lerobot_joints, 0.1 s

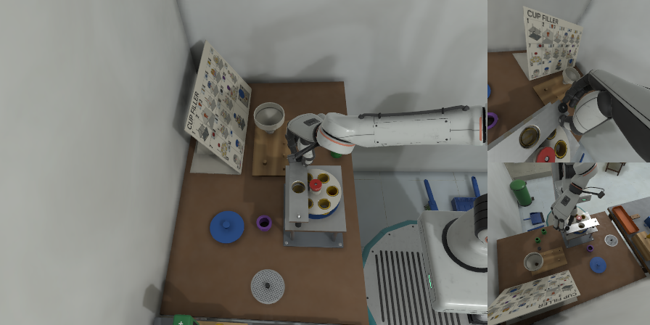R joints 11 0 110 -54 60 55, 568 -196 213, 0 0 -100, 44 -90 0, 31, tips 22 40 176, 33 93 178, 9 93 178, -14 58 94, -31 56 83. Torso joints 376. Base. Camera 596 445 1173, 13 -53 -84, -99 -8 -10
{"j1.pos": 11.4, "j2.pos": 0.0, "j3.pos": 110.2, "j4.pos": -53.6, "j5.pos": 60.4, "j6.pos": 55.3, "grip.pos": 23, "thumb_x.pos": 21.7, "thumb_y.pos": 40.3, "thumb_z.pos": 176.1, "index_x.pos": 33.4, "index_y.pos": 93.0, "index_z.pos": 178.1, "middle_x.pos": 8.6, "middle_y.pos": 93.1, "middle_z.pos": 177.8, "ring_x.pos": -14.4, "ring_y.pos": 57.7, "ring_z.pos": 93.5, "little_x.pos": -30.6, "little_y.pos": 56.2, "little_z.pos": 83.4, "t1.pos": 376.2, "forward.pos": 0.0, "left.pos": 0.0, "turn_left.pos": 0.0}

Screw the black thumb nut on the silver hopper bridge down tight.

{"j1.pos": 13.6, "j2.pos": -0.3, "j3.pos": 110.5, "j4.pos": -52.1, "j5.pos": 58.9, "j6.pos": 53.8, "grip.pos": 23, "thumb_x.pos": 21.8, "thumb_y.pos": 40.3, "thumb_z.pos": 176.1, "index_x.pos": 33.1, "index_y.pos": 92.9, "index_z.pos": 178.1, "middle_x.pos": 8.6, "middle_y.pos": 93.2, "middle_z.pos": 177.8, "ring_x.pos": -14.4, "ring_y.pos": 57.5, "ring_z.pos": 93.1, "little_x.pos": -29.8, "little_y.pos": 55.2, "little_z.pos": 84.2, "t1.pos": 376.2, "forward.pos": -0.1, "left.pos": -0.1, "turn_left.pos": 0.0}
